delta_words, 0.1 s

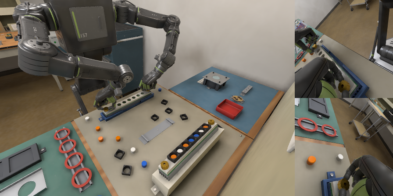R -203 477 516, -2 100 -1, -100 -2 -5, 10, tips 17 29 106, 18 64 108, 6 45 63, -10 42 56, -22 42 51. L 8 477 691, -1 100 -2, 93 2 36, 10, tips 18 -29 106, 18 -64 108, 6 -45 63, -10 -42 56, -22 -42 51. Base. Camera 520, 1 61 79, 100 -1 0

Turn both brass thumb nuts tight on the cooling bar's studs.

R right 1 down 1 near 2 cw 29 close 10t501504498i501493497m500500500r500501500l500500500 L down 1 cw 30 tipright 1 close 10t500493497i502511495m500500500r500499499l500500500 B500500500
